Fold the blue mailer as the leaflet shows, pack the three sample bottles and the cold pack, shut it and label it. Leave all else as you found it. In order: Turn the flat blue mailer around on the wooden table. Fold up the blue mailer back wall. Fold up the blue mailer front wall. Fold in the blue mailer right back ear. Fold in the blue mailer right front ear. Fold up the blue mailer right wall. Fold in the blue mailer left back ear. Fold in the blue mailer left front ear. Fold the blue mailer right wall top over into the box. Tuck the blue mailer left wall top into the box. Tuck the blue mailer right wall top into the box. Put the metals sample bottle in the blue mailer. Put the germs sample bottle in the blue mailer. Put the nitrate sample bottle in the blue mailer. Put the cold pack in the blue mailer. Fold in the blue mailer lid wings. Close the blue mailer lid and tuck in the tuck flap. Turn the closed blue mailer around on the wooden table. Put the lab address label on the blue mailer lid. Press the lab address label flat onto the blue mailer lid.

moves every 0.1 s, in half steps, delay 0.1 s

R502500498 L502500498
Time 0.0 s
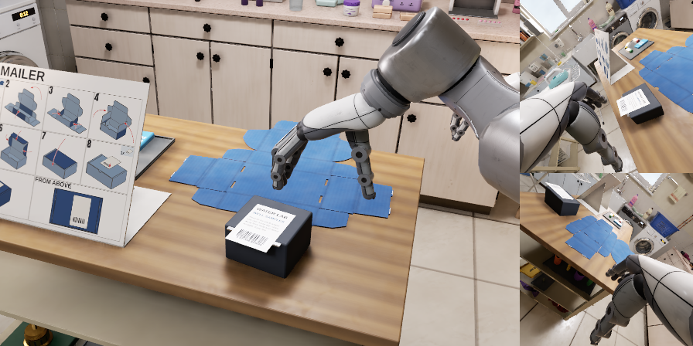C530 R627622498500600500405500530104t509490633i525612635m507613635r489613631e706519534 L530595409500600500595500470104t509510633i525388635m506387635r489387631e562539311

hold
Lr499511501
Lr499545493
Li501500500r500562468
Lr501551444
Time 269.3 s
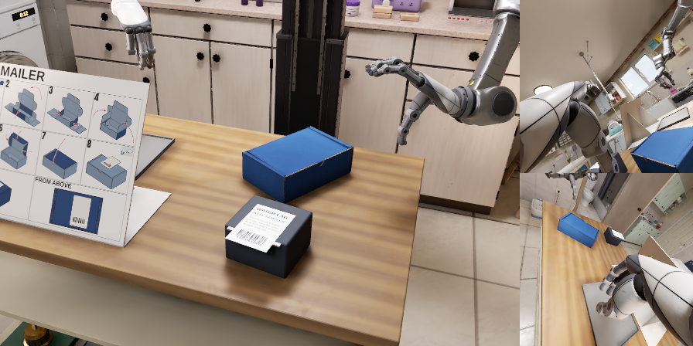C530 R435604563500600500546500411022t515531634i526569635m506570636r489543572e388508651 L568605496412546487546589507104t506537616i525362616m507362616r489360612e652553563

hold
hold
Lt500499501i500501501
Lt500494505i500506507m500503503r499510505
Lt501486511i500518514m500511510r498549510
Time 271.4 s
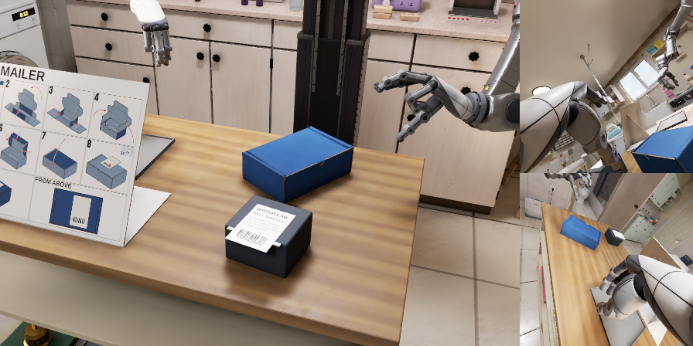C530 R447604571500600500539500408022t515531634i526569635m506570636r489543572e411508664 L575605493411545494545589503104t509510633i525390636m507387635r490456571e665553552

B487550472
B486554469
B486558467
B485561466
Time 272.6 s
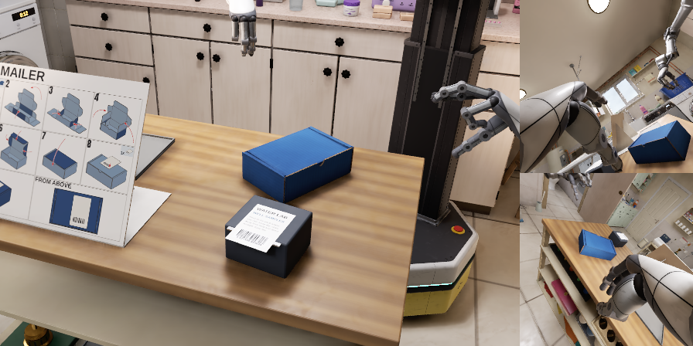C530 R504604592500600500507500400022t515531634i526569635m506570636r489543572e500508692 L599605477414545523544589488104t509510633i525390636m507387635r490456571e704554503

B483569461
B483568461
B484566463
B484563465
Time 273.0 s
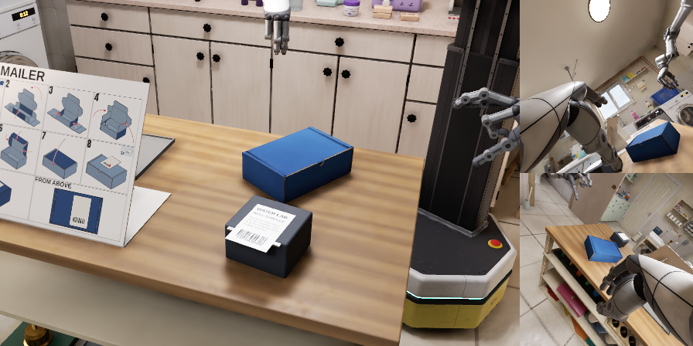C530 R526604594499600500495500400022t515531634i526569635m506570636r489543572e534508695 L607605469417545533542589483104t509510633i525390636m507387635r490456571e714554482

B485560466
L500500502 B486557467
B486554469
B487550472
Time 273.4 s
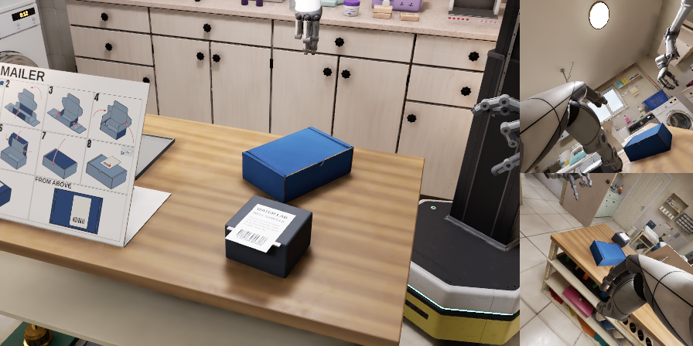C530 R545604595499600500485500401022t515531634i526569635m506570636r489543572e563508694 L613605462421545541540589479104t509510633i525390636m507387635r490456571e720554464

B488546474
B489541476
B491537479
B492531483
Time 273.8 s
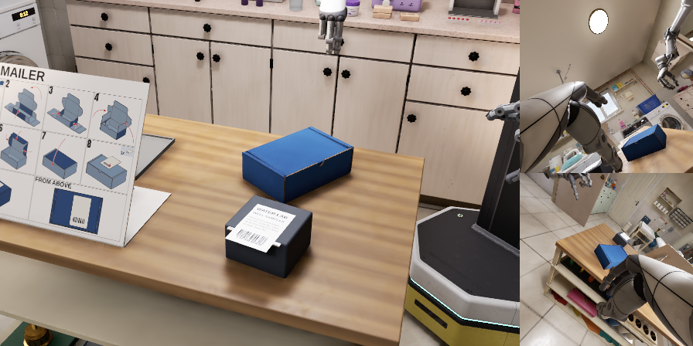C530 R559604594499600500477500403022t515531634i526569635m506570636r489543572e583508691 L616605456424545547538589476104t509510633i525390636m507387635r490456571e723554451

B493526485
B494521488
B496516491
B497510495
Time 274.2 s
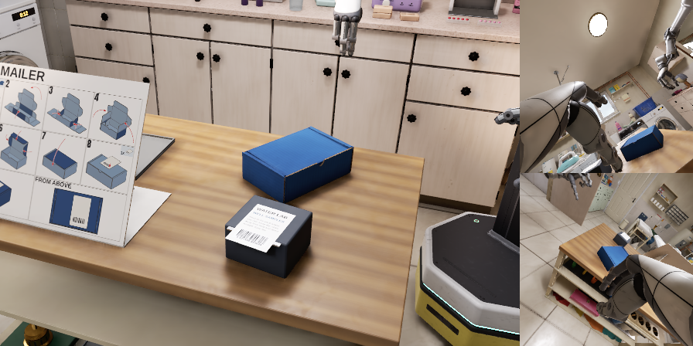C530 R567604593499600500473500404022t515531634i526569635m506570636r489543572e594508689 L618605452427545551537589474104t509510633i525390636m507387635r490456571e725554444

B499504498
B501503498
B502507495
B504513491
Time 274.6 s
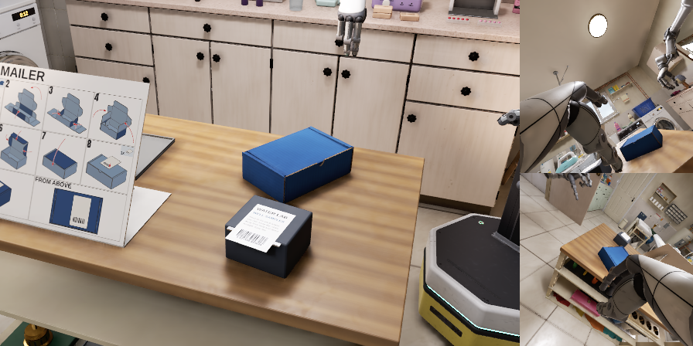C530 R568604592500600500472500404022t515531634i526569635m506570636r489543572e596508688 L618605452427545551537589474104t509510633i525390636m507387635r490456571e724554442

B506519487
B508525484
B510531480
B511536476
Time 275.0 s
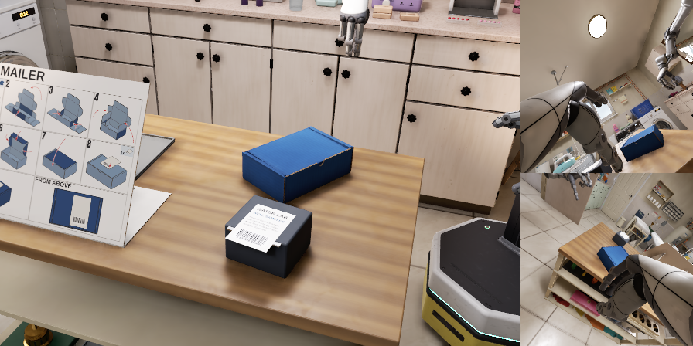C530 R570604589500600500468500405022t515531634i526569635m506570636r489543572e603508684 L614605446429545554536589472104t509510633i525390636m507387635r490456571e719554431

B513540473
B515545470
B516550467
B517553465
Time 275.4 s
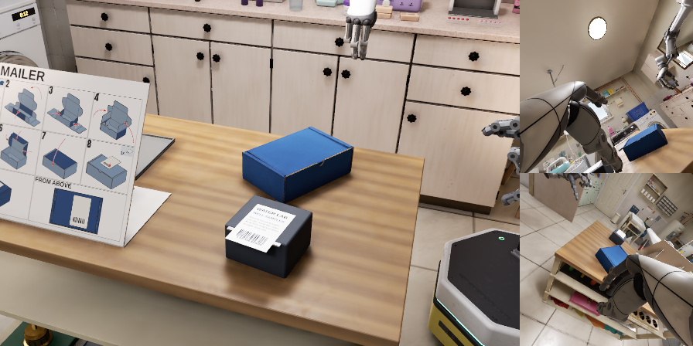C530 R574604583500600500460500408022t515531634i526569635m506570636r489543572e615508674 L605605437434545560533589469104t509510633i525390636m507387635r490456571e708554411

B519557463
B520560460
B521562458
B521564457
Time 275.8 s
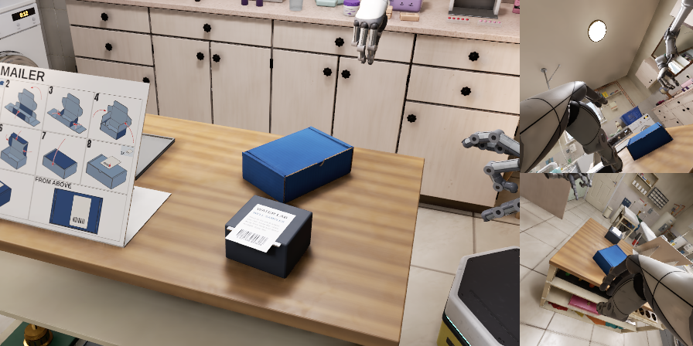C530 R578604574500600500449500414022t515531634i526569635m506570636r489543572e630508659 L591605426442545568529589465104t509510633i525390636m507387635r490456571e690554387

B522566456
B523568455
B523569455
B523569455
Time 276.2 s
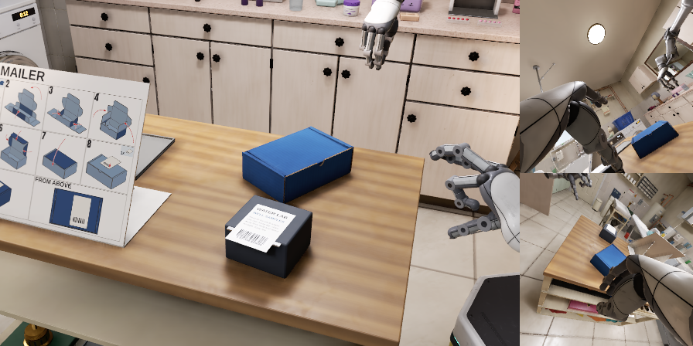C530 R581604564499600500438500422022t515531634i526569635m506570636r489543572e645508640 L574605414452545575524589462104t509510633i525390636m507387635r490456571e667554363

B523568455
B523567455
B522566456
B521564457
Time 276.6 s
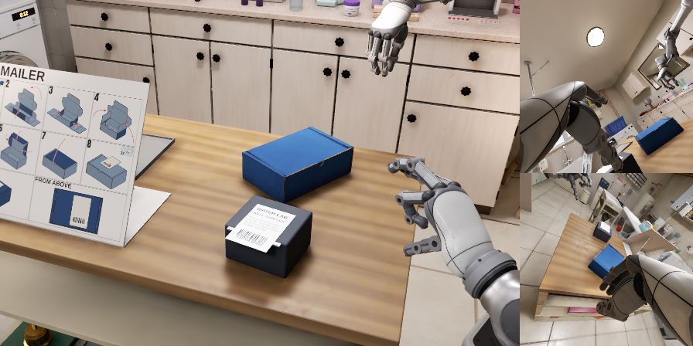C530 R583604552500600500428500431022t515531634i526569635m506570636r489543572e657508619 L556605405463545581519589459104t509510633i525390636m507387635r490456571e640554341

B521562459
B520559461
B519556463
B517553465
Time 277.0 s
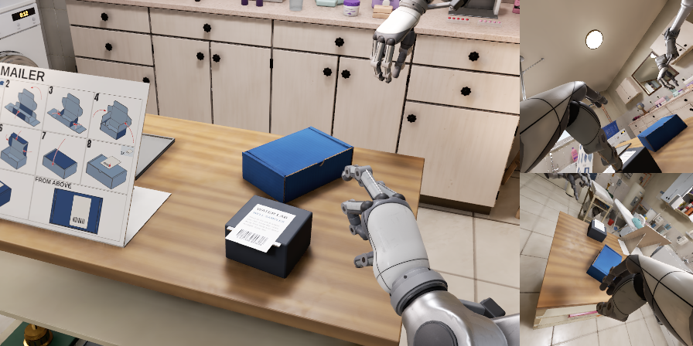C530 R583604542500600500420500441022t515531634i526569635m506570636r489543572e664508600 L538605399473545585514589457104t509510633i525390636m507387635r490456571e614554326

B515549467
B514544471
B513539474
B511534477
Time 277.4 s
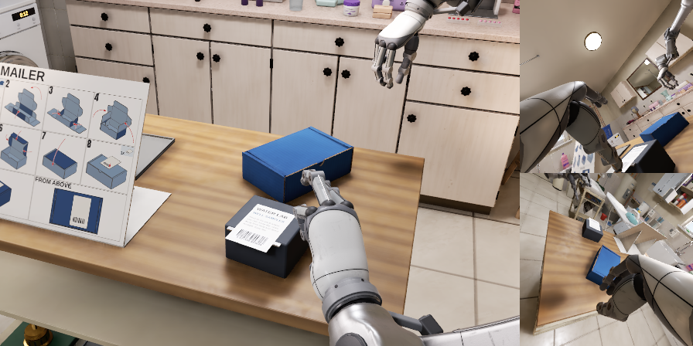C530 R583604533500600500414500448022t515531634i526569635m506570636r489543572e669508585 L524605396481545587509589456104t509510633i525390636m507387635r490456571e594553317

B509530480
B507524484
B506518488
B504512492
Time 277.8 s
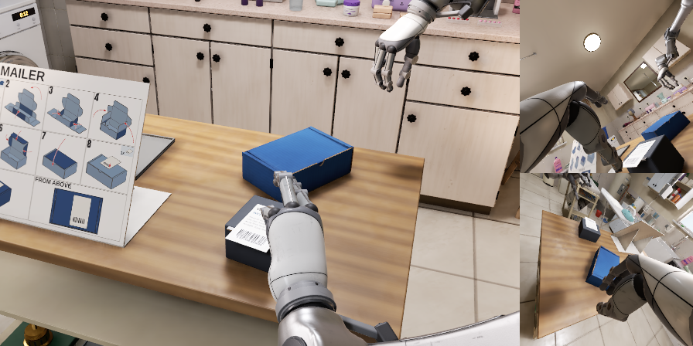C530 R582604529500600501411500453022t515531634i526569635m506570636r489543572e671508576 L515605395486545588507589455104t509510633i525390636m507387635r490456571e582553312

B502507496
hold
hold
hold
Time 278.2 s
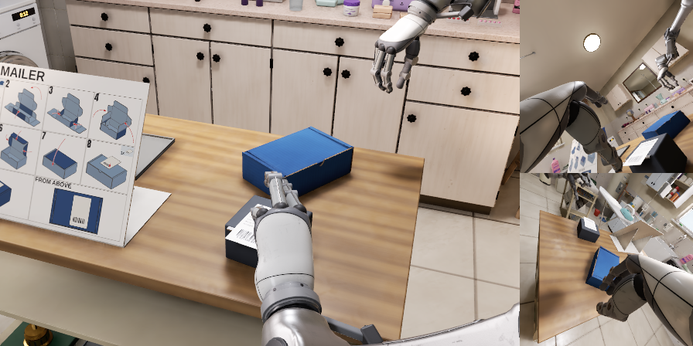C530 R582604528500600500411500454022t515531634i526569635m506570636r489543572e671508575 L513605395487545588506589455104t509510633i525390636m507387635r490456571e580553312

hold
hold
hold
hold
L500510502500498500500t500498501i500499500m500502501
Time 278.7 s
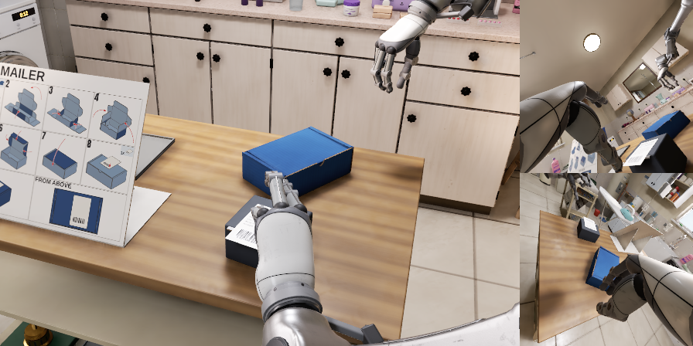C530 R582604528500600500411500454022t515531634i526569635m506570636r489543572e671508575 L514605395487545588506589455104t509510633i525390636m507387635r490456571e580554312

L499520504500496500500t501494501i500502500m500506500
L499524506500496500500t501491501i500506500m500509500
L501524506500496500500t502490501i500509500m500510500
L501522504500496500500t501493500i500509499m500510500
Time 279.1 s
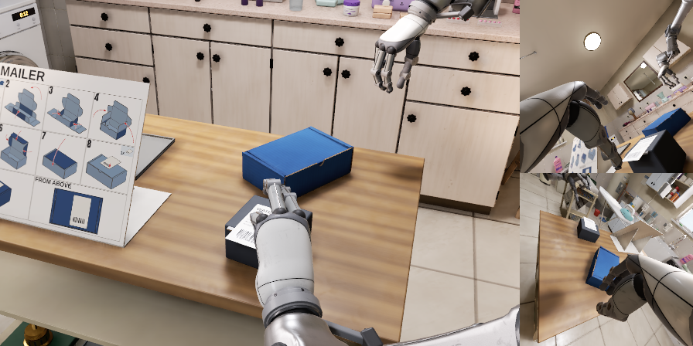C530 R582604528500600500411500454022t515531634i526569635m506570636r489543572e671508575 L513609397485545588507589455092t510503634i525395636m507395635r490456571e580557313

L501522504500496500500i500510499m500510500
L499522506500494500500t500498499i500510500m500511500
L499524506t501495499i500510500m500511500
L499524504500496500500t501491500i500510500m500511500
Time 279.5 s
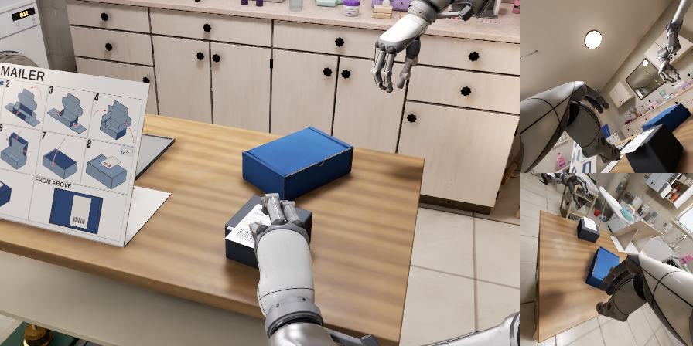C530 R582604528500600500411500454022t515531634i526569635m506570636r489543572e671508575 L512614398482545587509589456072t511497634i525409635m507409635r490456571e581561315

L499522504500494500500t502490500i500510500m500510500
L499522506t502490500i500510500m500510500
L499522506498496500500t502490500i500510500m500505500
L499522506t502490500i500505500m500505500
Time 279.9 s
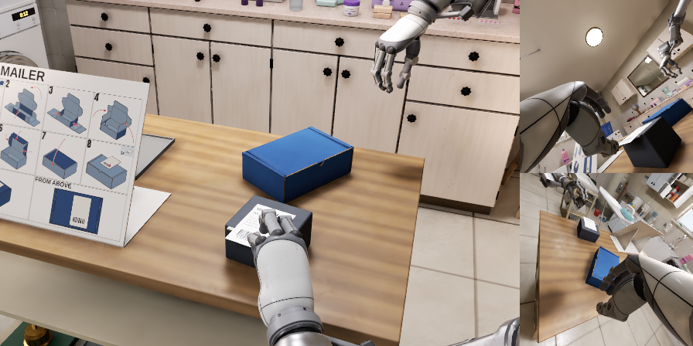C530 R582604528500600500411500454022t515531634i526569635m506570636r489543572e671508575 L512619399480545587511589456046t513484634i525422635m507422635r490456571e581565318

L501522506500498500500t502490500i500504500m500504500
L501522506t500498500
L500522508t501487497i500509498m500508497r500500498
L500522508t500499500i501500500m500501500r499500500
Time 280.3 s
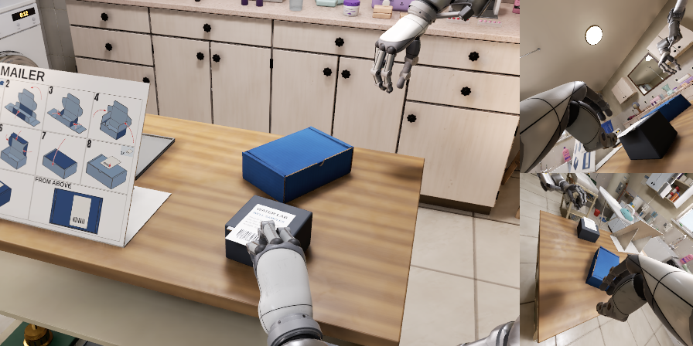C530 R582604528500600500411500454022t515531634i526569635m506570636r489543572e671508575 L511624400479545587511589456032t514475634i525428635m507427635r490456571e581569321

L500522508t499500500i500499500m500499500r500500501
L500522508t500493499i499502500m500503500r500500499
L500520510t500501501i500499501m500499501r500500501
L499518513t500499500i500499500m500499500r500500501
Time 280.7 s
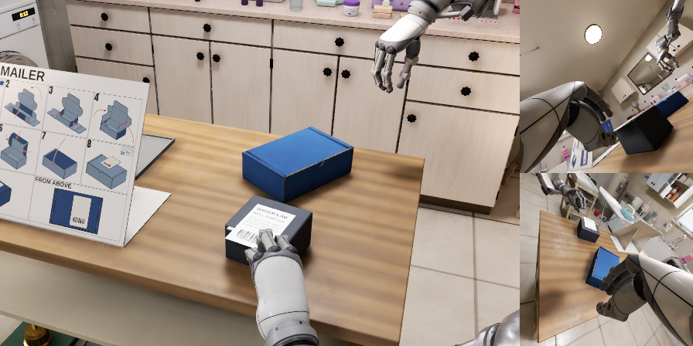C530 R582604528500600500411500454022t515531634i526569635m506570636r489543572e671508575 L511629403479545587511589456021t516468633i525431635m507431634r489456570e581573326

L497516515t499504501i501497500m500496500
L496514519m500498500
L498510519
L500506510
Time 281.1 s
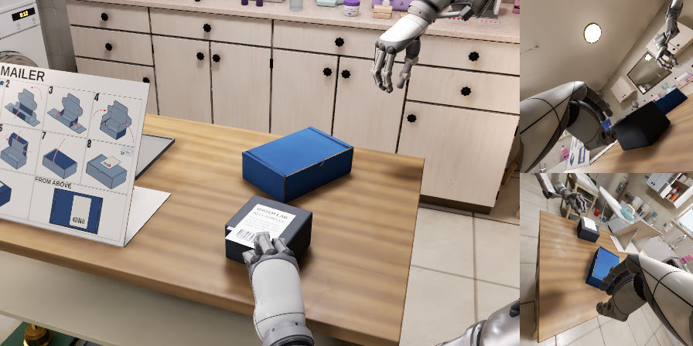C530 R582604528500600500411500454022t515531634i526569635m506570636r489543572e671508575 L510632406479545587511589456028t515471634i526428635m507427635r489456572e581576331

hold
hold
hold
hold
L496500519e491498516
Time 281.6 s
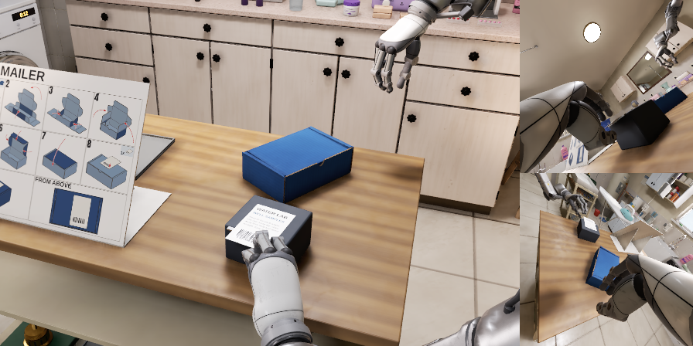C530 R582604528500600500411500454022t515531634i526569635m506570636r489543572e671508575 L510632407479546586511589456028t515472634i526428635m507427635r489456572e581576331

L492500538
L489500547
L490500543
L495500526
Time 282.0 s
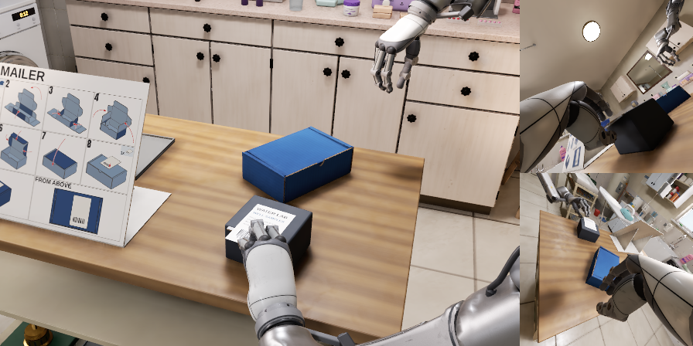C530 R582604528500600500411500454022t515531634i526569635m506570636r489543572e671508575 L507632416479546586511589456028t515472634i526428635m507427635r489456572e578577338

hold
hold
hold
hold
hold
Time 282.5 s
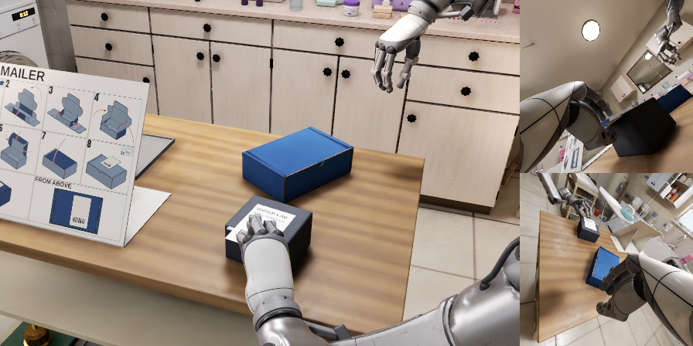C530 R582604528500600500411500454022t515531634i526569635m506570636r489543572e671508575 L507632417479546586511589456028t515472634i526428635m507427635r489456572e578577338

Lt501496500i500502500m500503500
Lt501495500i500504500m500505500
Lt501495500
Lt501496500i500504500m500505500
Lt501496500i500504500m500505500
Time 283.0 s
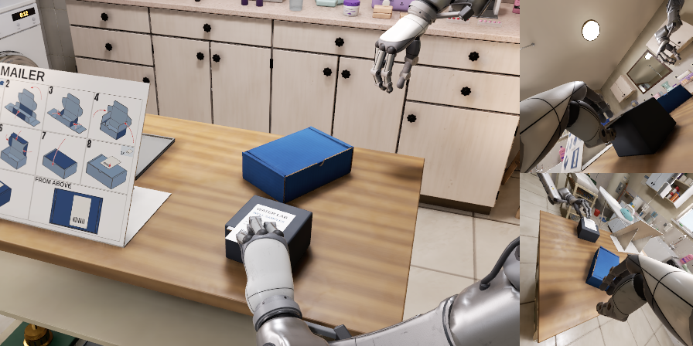C530 R582604528500600500411500454022t515531634i526569635m506570636r489543572e671508575 L507632417479546586511589456018t516466634i526432635m507433635r489456572e578577338

Lt501496500i500504500m500505500
Lt501496500i500504500m500505500
Lt501496500i500504500m500505500
Lt501496500i500504500m500505500
